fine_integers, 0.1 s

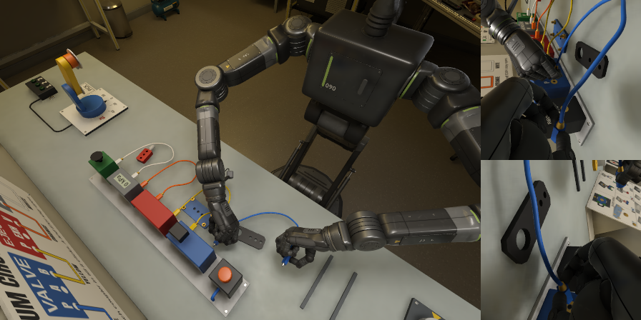R 635 -52 42, 64 3 -77, -5 100 0, 2, tips 17 35 106, 18 60 108, 6 45 62, -10 43 55, -22 42 51. L 571 139 104, 71 0 -71, 0 100 0, 2, tips 19 -35 106, 18 -60 108, 7 -45 63, -10 -43 56, -22 -42 51. Base. Camera 758 146 796, -44 -37 -82, -63 77 -1
63481,-5190,4236,-626,24432,229,229,1732,3517,10626,1811,5981,10764,650,4512,6225,-1002,4349,5541,-2197,4188,5077,57075,13936,10356,15,23541,-17,241,1887,-3501,10636,1807,-5950,10824,654,-4534,6271,-1008,-4327,5602,-2242,-4155,5079,0,0,0

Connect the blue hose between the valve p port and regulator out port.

63911,-5205,4304,-416,24447,146,0,1867,4616,10025,2007,4959,10169,650,4514,6281,-1012,4355,5512,-2153,4187,5106,57076,13940,10358,17,23541,-14,20,1986,-4704,9936,1971,-4979,10336,656,-4532,6280,-1076,-4390,5559,-2168,-4174,5043,-1,6,1
